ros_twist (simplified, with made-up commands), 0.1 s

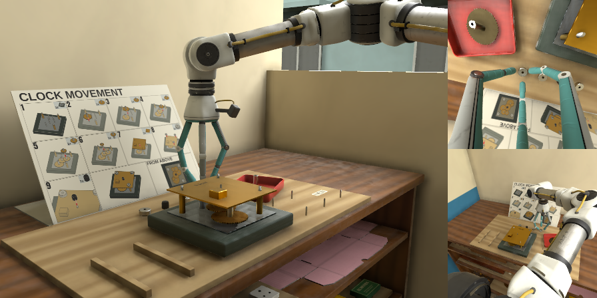R 708 -110 49, 0 0 -100, 25 97 0, 34, tips 0 -24 200, 20 12 199, -20 12 199. Base. Camera 31 577 320, 65 -73 -20, -75 -67 0

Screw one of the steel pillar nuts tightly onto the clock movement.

twist: {linear: {x: 0.003, y: 0.004, z: -0.020}, angular: {x: 0.00, y: 0.00, z: 0.00}}
gripper: {position: 0.034}
thumb: {thumb_x: 0.000, thumb_y: 0.000, thumb_z: 0.000}
index: {index_x: 0.000, index_y: 0.000, index_z: 0.000}
middle: {middle_x: 0.000, middle_y: 0.000, middle_z: 0.000}
cmd_vel: {linear: {x: 0.000, y: 0.000}, angular: {z: 0.00}}
